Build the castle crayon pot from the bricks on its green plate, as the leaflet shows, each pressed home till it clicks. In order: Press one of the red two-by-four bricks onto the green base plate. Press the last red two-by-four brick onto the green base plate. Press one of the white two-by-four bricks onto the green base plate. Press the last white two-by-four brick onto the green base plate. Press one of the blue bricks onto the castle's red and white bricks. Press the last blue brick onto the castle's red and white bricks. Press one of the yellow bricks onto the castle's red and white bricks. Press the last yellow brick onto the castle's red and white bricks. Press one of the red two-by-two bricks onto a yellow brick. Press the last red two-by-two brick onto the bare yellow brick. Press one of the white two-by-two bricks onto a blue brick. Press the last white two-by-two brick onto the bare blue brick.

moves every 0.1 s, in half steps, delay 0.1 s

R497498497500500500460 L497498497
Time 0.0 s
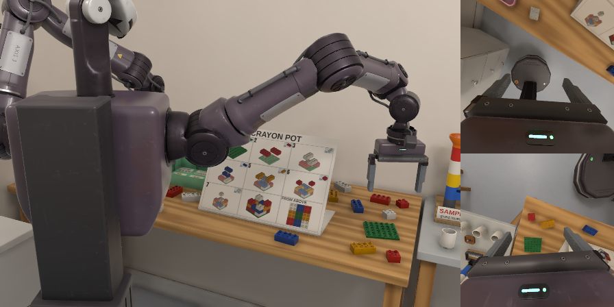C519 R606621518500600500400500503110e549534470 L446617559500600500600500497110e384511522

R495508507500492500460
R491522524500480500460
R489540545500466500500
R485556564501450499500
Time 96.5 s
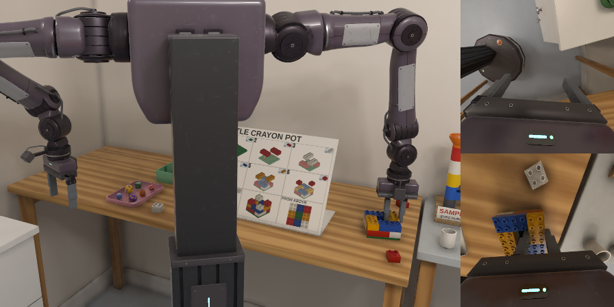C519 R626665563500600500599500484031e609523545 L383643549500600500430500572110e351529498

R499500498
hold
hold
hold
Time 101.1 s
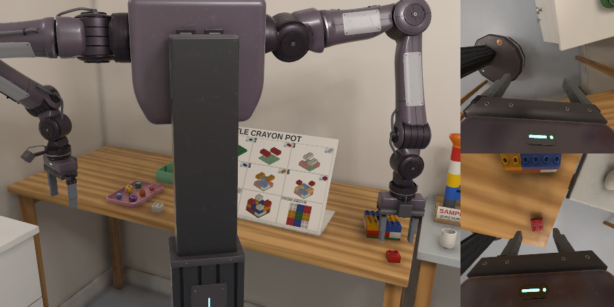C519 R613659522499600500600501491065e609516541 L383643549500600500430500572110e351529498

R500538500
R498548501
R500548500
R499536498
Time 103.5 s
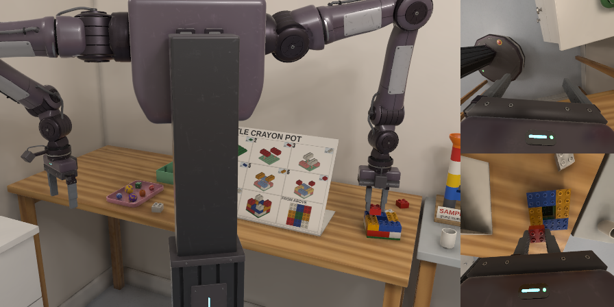C519 R609653557500600500599500484031e608510539 L383643549500600500430500572110e351529498

hold
R497512499
R497526499
R499528498
R500522500
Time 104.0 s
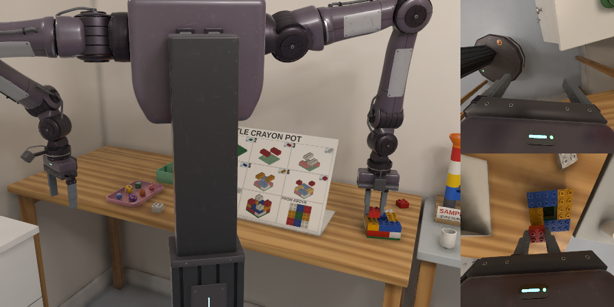C519 R608657557500600500599500484031e609514540 L383643549500600500430500572110e351529498

R499516498
R499510498
R499504498
hold
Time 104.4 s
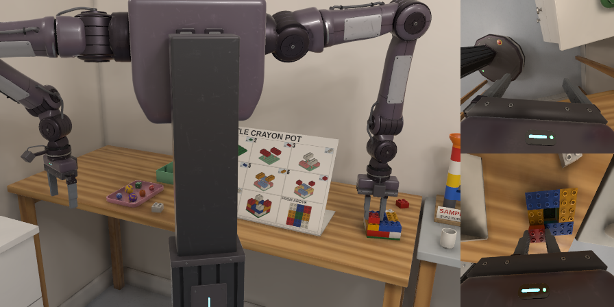C519 R608660557500600500599500484031e609516541 L383643549500600500430500572110e351529498

hold
R499504498
R499508498
R499510498
R499512498
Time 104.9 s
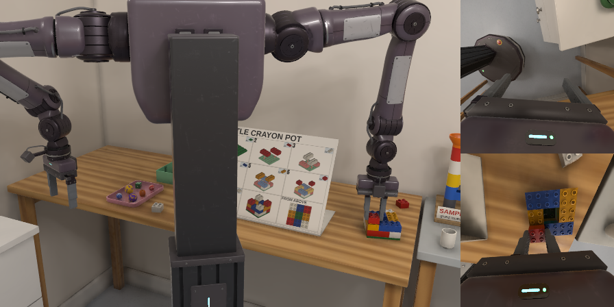C519 R608660557500600500599500484031e609517542 L382643549500600500430500572110e351529499

R499512498
hold
hold
R499504498501500502510
R499500498501500502512
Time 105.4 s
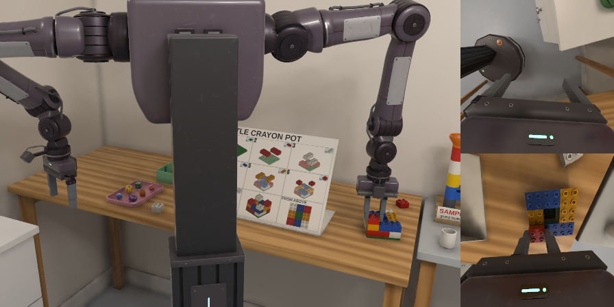C519 R608661557500600500599500484031e609517542 L382643549500600500430500572110e351529499

hold
R499500498500500500500
hold
R499494498
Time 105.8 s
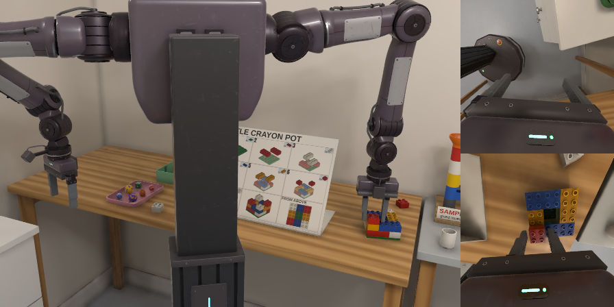C519 R608661557500600500599500484043e609517542 L383643549500600500430500572110e351529498

R499476498
R504454502500500500522
R518444522500496500500
R534446542500492500500
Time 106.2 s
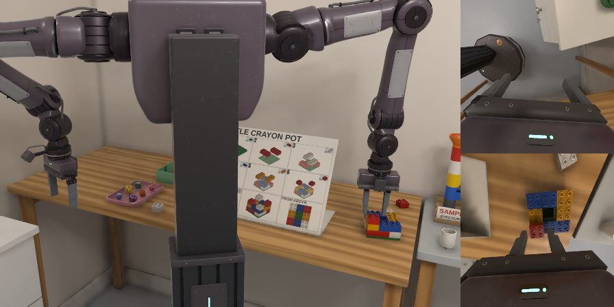C519 R611651560500600500599500486048e608510539 L383643549500600500430500572110e351529498

R554468564500488500500
R564492578500484500500
R567502582500484500500
R569502582500484500500
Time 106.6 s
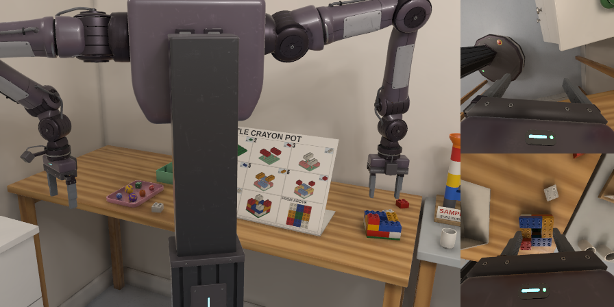C519 R623649575500600500600500496065e609513541 L383643549500600499430500572110e351529499

R568500581500484500500
R567500582500484500500
R568500583502484499500
R565500580501484497500
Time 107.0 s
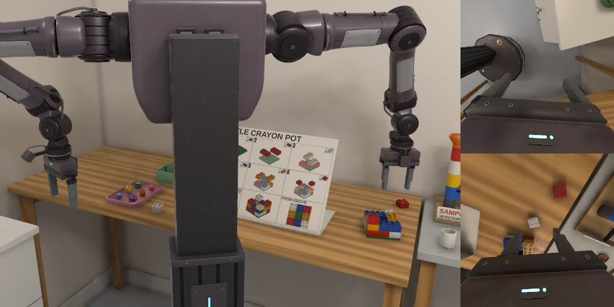C519 R639649594499600500600501508065e609527548 L383643549500600500430500572110e351529498

R558500568499486498500
R549500555500490500500e471576568
R535500540502492499500
R523494528501494497500
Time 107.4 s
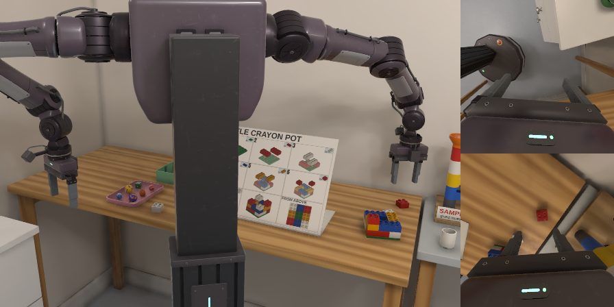C519 R649650608498600500599502517065e603543561 L383643549500600499430500572110e351529498

R512496509
hold
hold
hold
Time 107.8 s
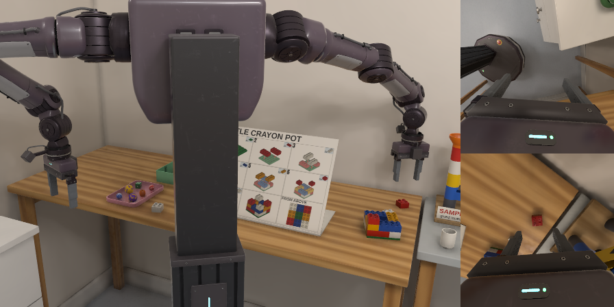C519 R651649609499600500598501518065e600546566 L383643549500600500430500572110e351529498

hold
hold
hold
R496496498
hold
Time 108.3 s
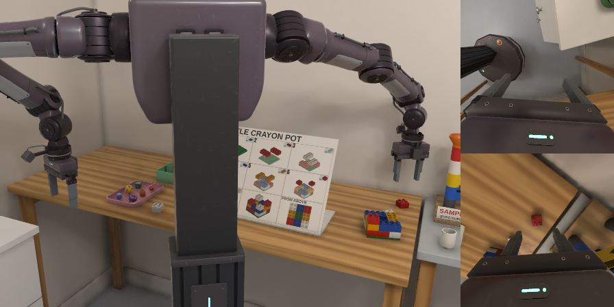C519 R651649609499600500598501518065e601546565 L383643549500600499430500572110e351529498

hold
R498498497
hold
R498500497 L499504498
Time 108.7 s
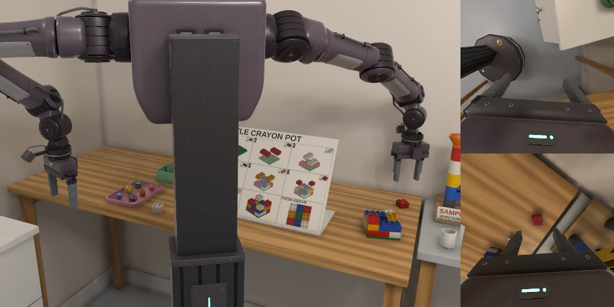C519 R651649609499600500598501518065e601546565 L383643549500600500430500572110e351529498

R499512498e502514499 L499514498e499512503
R497528499e502530499 L498530497e500530500
R497536499e502540499 L498540497e501542497
R500534496e500538500 L498536501e500538500
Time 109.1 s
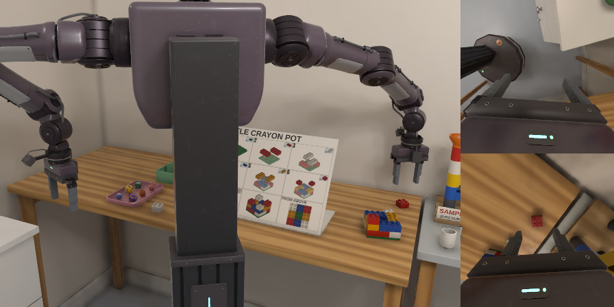C519 R651654609499600500598501518065e601551565 L383648549500600499430500572110e351535498

R498526497e498530501 L499528498e500528500
R498510497e498514501
hold
hold
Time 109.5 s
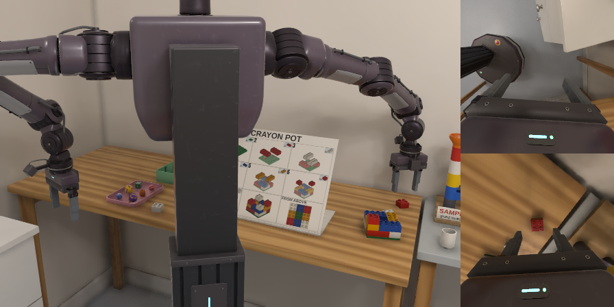C519 R651659609499600500598501518065e601555565 L383653549500600500430500572110e351539498

hold
hold
R498516501502498499482
R498536501
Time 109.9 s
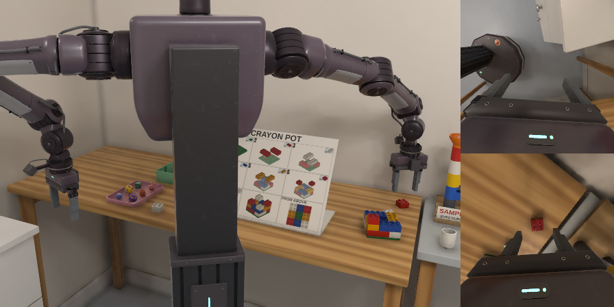C519 R651662609500600500598500519065e601556565 L383653549500600500430500572110e351539498

R496548498500500500500
R497548499
R499534503
R499520503501500497474
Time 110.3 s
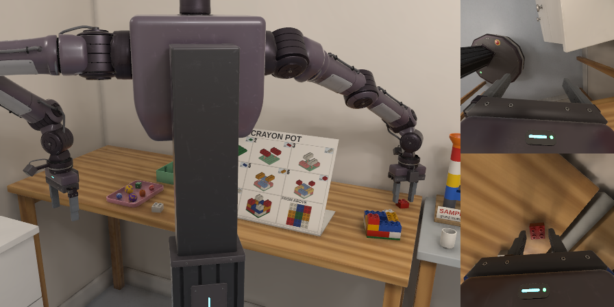C519 R650671610499600500598501519047e591567573 L383653550500600499430500572110e351539498

R500510496
Re504496495
R498502497
hold
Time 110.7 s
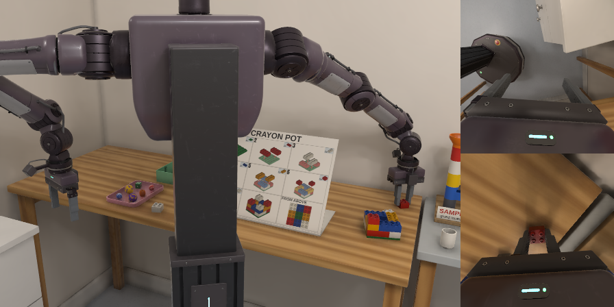C519 R650672610500600500598500519031e591567573 L383653549500600500430500572110e351538498

hold
R498482497500502500500e524472486
R496462493500506500500e550442463
R491446480500510500500e564426435
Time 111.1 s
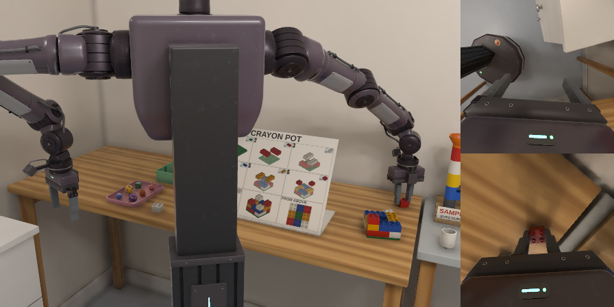C519 R650668609500600500599500516031e597561569 L383653550500600499430500572110e351538498

R482438469501510502500e558426422
R477436460501512502500e544422425 L498500497
R466452446500514500500
R455466431500514500500
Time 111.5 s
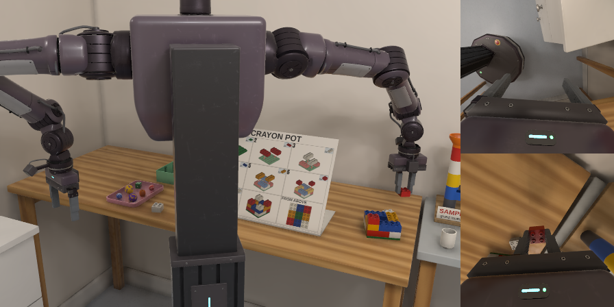C519 R644655599501600500600499505031e608542551 L383653549500600500430500572110e351539498

R449472421500514500500
R445474414501516502500
R446474411499516503500e495420459
R447476413499514503500e489428462
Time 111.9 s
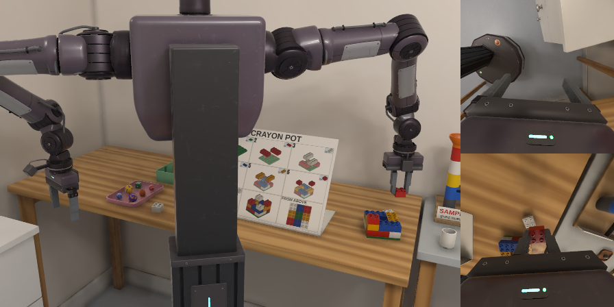C519 R635650582501600500600499495031e609523539 L383653549500600500430500572110e351538499

R455492427501514502500
R463510445501514502500
R481520467498510501500
R494520490498506501500
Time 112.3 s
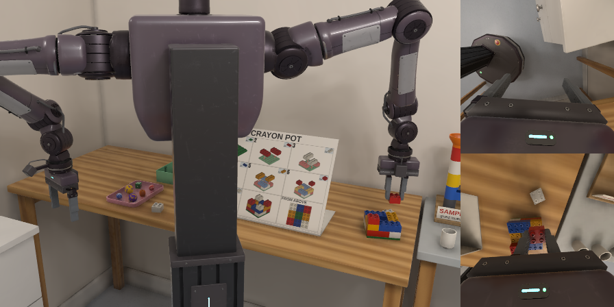C519 R627652570500600500599500485031e608517535 L383653549500600500430500572110e351539499

R501512497
hold
R498500497
R498498497502500499500
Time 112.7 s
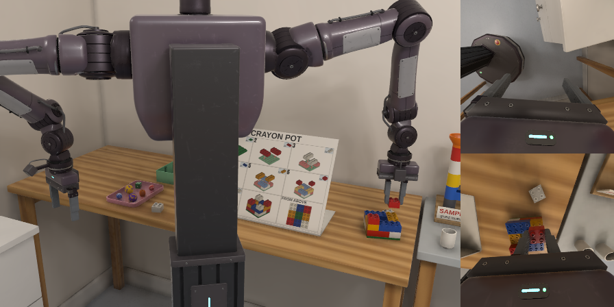C519 R627653570500600500599500484031e608518536 L383653549500600500430500572110e351539499

hold
hold
hold
hold
R500500500
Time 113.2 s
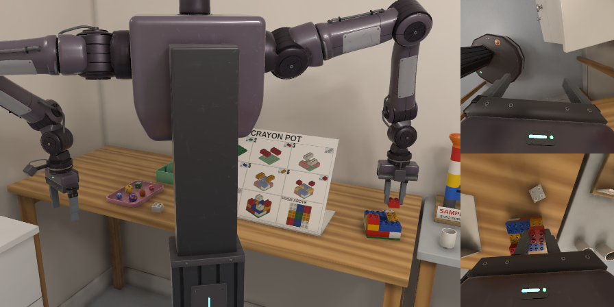C519 R627653570500600500599500484031e608518536 L383653549500600500430500572110e351539499

hold
hold
hold
R498512501
R498524501
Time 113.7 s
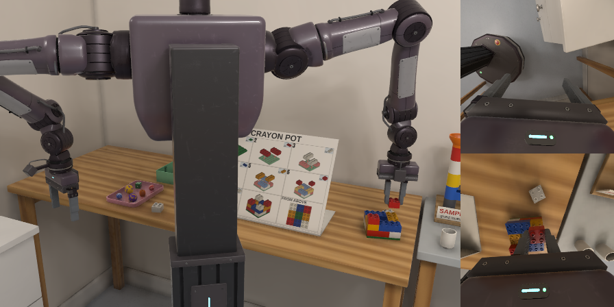C519 R627653570500600500599500484031e608519536 L383653549500600500430500572110e351539499

R498526501
R499520498
R500514496
R501510497
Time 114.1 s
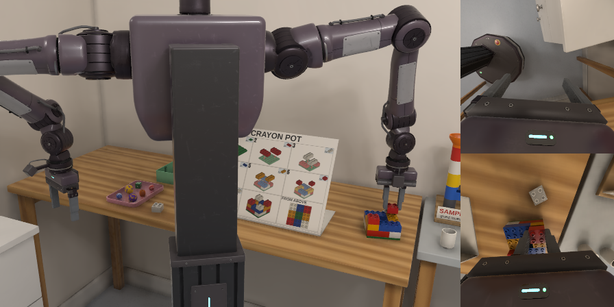C519 R627659571500600500599500484031e609523539 L383653549500600500430500572110e351539499

hold
hold
hold
R499504498
R499508498
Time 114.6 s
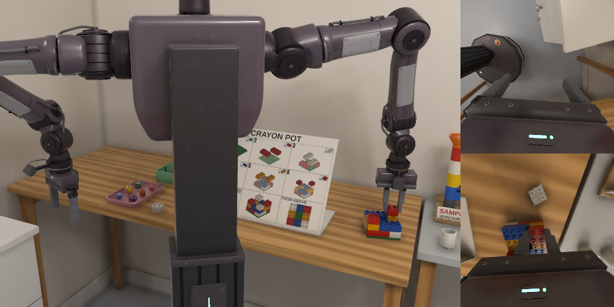C519 R627660571500600500599500484031e609523539 L383653549500600500430500572110e351539499

R499510498
R499512498
hold
R499508498
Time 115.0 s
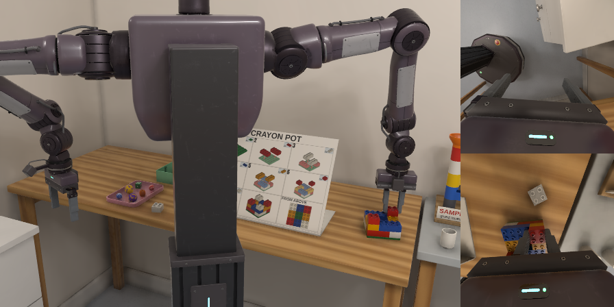C519 R627660571501600500599500484031e609524539 L382653549500600500430500572110e351539499

hold
hold
R499504498500500500510
R499500498500500500512
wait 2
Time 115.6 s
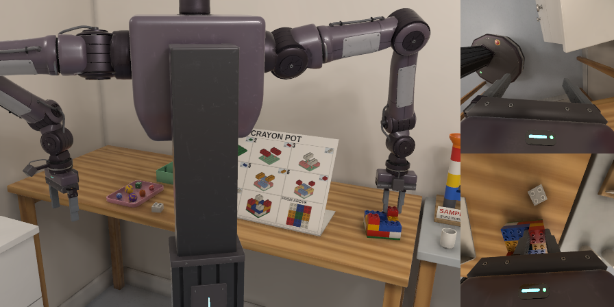C519 R627660571501600500599499484034e609524539 L383653549500600500430500572110e351539499

hold
R499498498
hold
R499494498
R499482498
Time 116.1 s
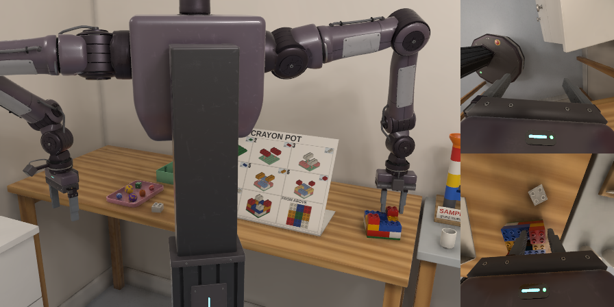C519 R627661571501600500599499484043e609524539 L383653549500600500430500572110e351539499

R500466500500498500522
R503454510500494500500
R507456524500486500500
R513488546500472500500
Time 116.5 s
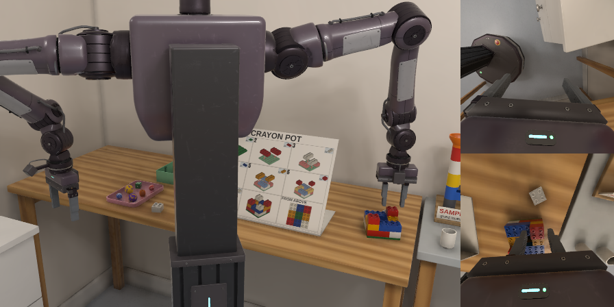C519 R628653573501600500599499487043e608518537 L383653549500600500430500572110e351539499

R519522561500462500500
R516536558499464503500
R513530546500472500500
R508518530502480499500
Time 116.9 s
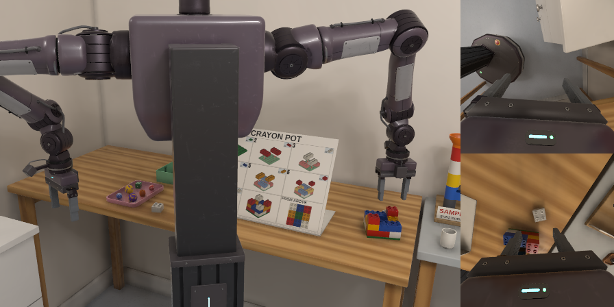C519 R631657585500600500599500513065e609529544 L383653550500600499430500572110e351539499

R505508516502488499500
R500502504
hold
R499498498500500500500
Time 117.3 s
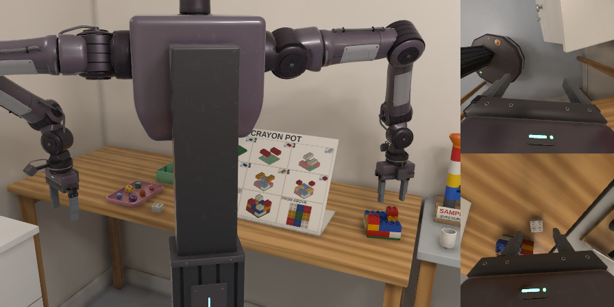C519 R632659588500600500598500521065e609531545 L383653549500600500430500572110e351538498

hold
R500502500500500500482
R497518499
R496534498
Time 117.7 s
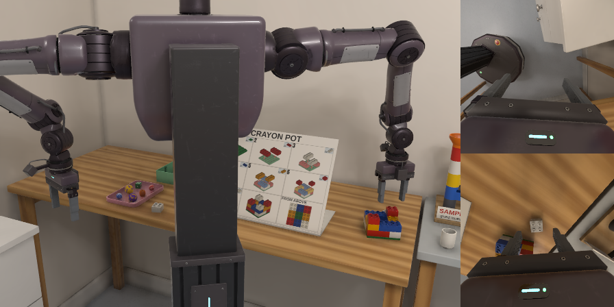C519 R632660589500600500598500521065e609533546 L383653549500600500430500572110e351539499

R498544497
R501546497
R499536498
R499522498500500500474
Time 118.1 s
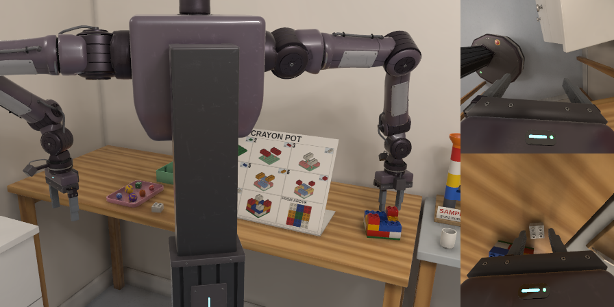C519 R632670588500600500598500521047e609540549 L383653549500600500430500572110e351539499

R499510498
R498504497
hold
hold
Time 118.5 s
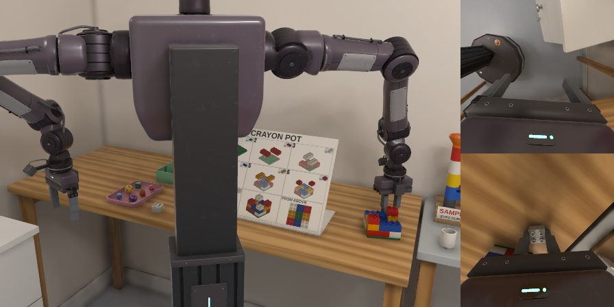C519 R632672588500600500598500521031e609542549 L383653549500600500430500572110e351538499

R498484497
R496462498
R494434494
R485418486500502500500
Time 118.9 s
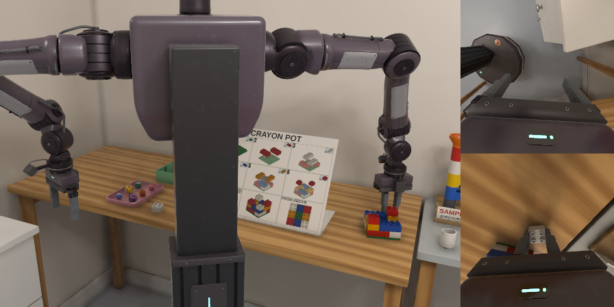C519 R632664588500600500598500521031e609535546 L383653549500600499430500572110e351539499

R466420474500514500500e499428459
R446434460500528500500
R433454449500534500500
R431474446500534500500
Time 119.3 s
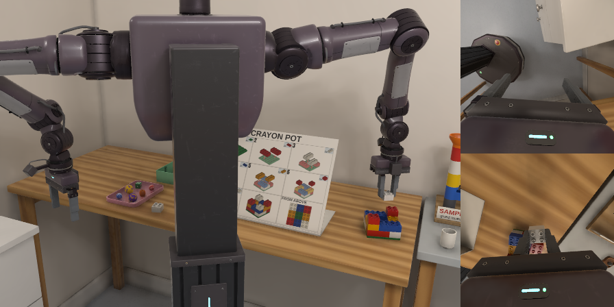C519 R623651582501600500600499506031e608519537 L383653549500600500430500572110e351539498

R441496456501530502500
R459514470501524502500
R479522484498514501500
R493520492498506501500
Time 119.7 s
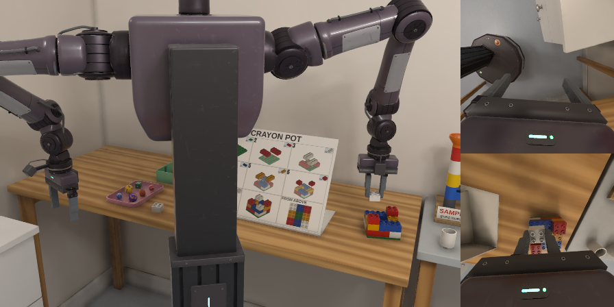C519 R612651573501600500599500485031e608517535 L383653549500600500430500572110e351539499

R500512496
hold
hold
R499498498
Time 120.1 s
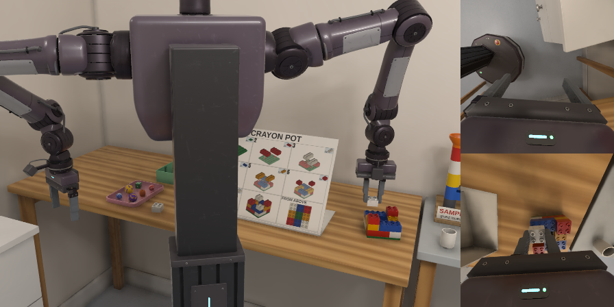C519 R611653573500600500599500484031e608518536 L383653549500600500430500572110e351539499

R499500498
R497512499
R497524499
R499526498
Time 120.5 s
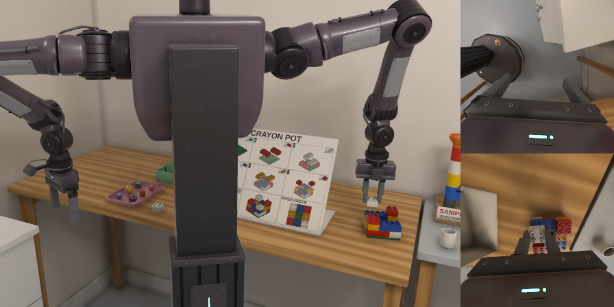C519 R611656573500600500599500484031e608520537 L383653549500600500430500572110e351539499

R499522498
R499516498
R499508498
R499504498
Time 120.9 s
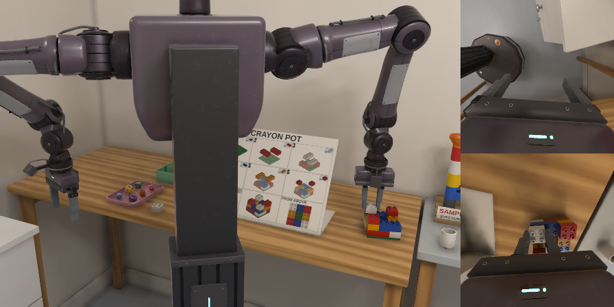C519 R611660573500600500599500484031e609523539 L383653549500600500430500572110e351539499

hold
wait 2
R499504498
R499508498
R499510498
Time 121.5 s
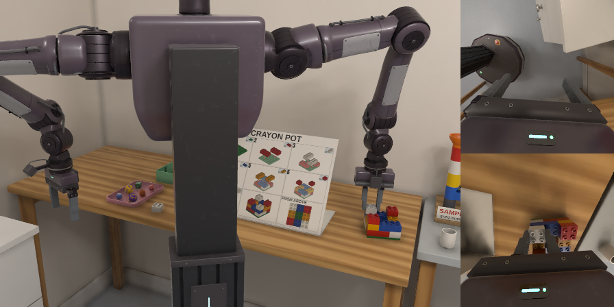C519 R611660573500600500599500484031e609523539 L383653549500600500430500572110e351539499

R499512498
hold
hold
R499504498500500500510
R499500498500500500512
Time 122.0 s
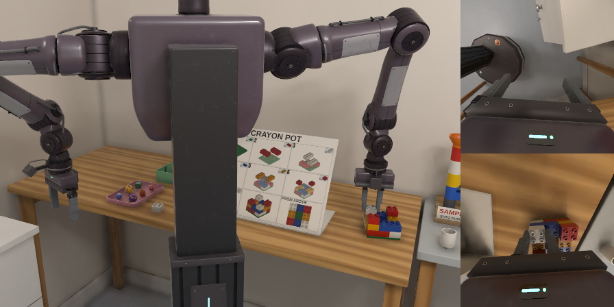C519 R611661573500600500599500484031e609524539 L382653549500600500430500572110e351539499

hold
hold
hold
hold
hold
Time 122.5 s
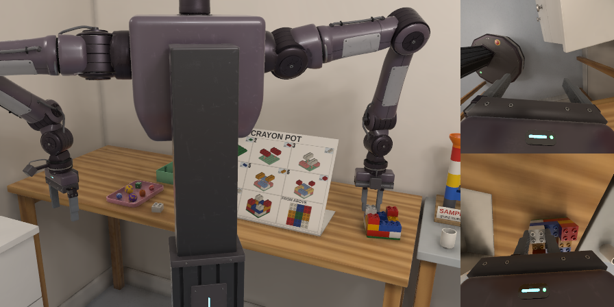C519 R611661573500600500599500484031e609523539 L383653549500600500430500572110e351539499

hold
R501498497
R501494497
R499476498
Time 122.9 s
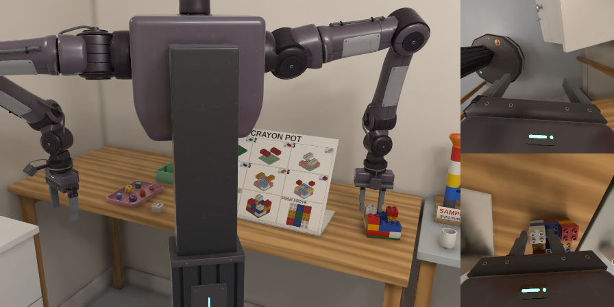C519 R611661573500600500599500484043e609523539 L383653549500600500430500572110e351539499

R497456495500500500522
R483444475e490452464
R466444450
R451466429
